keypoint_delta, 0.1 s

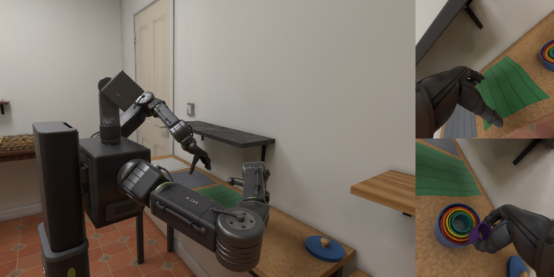R 182 430 807, 0 100 0, 42 0 91, 35, tips 12 17 104, 17 65 106, 4 65 105, -10 59 102, -23 61 92. L -21 348 995, 0 100 0, -77 0 -64, 81, tips 13 10 103, 18 -89 104, 3 -90 105, -11 -90 102, -24 -88 86. Base. Camera 519, 1 20 98, 100 -3 0

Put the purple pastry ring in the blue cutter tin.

R483501517506500514493500487t500506499i500496499m500499499r500500500l500500500 L500500500500500500500500500 B500500500
